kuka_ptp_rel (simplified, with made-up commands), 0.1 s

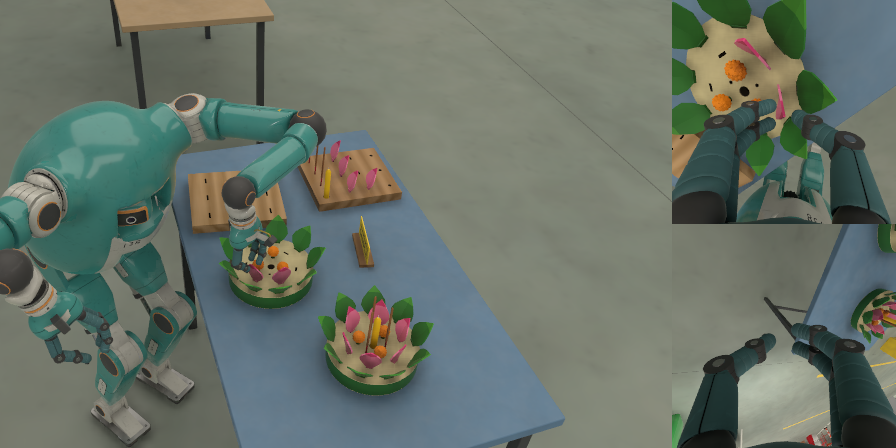R joints 34 97 27 101 111 -97 -46, 462 -403 1011, 27 30 -91, 22 90 37, 17, tips 0 -18 146, 12 16 146, -12 17 146. L joints 123 49 -77 110 -81 97 1, 441 60 877, 1 15 -99, 5 -99 -15, 16, tips 0 17 145, 12 -16 147, -12 -17 147. Torso joints 353. Base. Camera 1225 -843 2024, -40 65 -65, 81 58 8

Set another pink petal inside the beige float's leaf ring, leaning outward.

R: PTP_REL {A1 0.05, A2 0.09, A3 -0.07, A4 0.07, A5 0.06, A6 0.07, A7 0.08}
R: GRIP(17.4)
L: PTP_REL {A1 -0.32, A2 3.26, A3 0.63, A4 1.34, A5 0.97, A6 -0.29, A7 4.13}
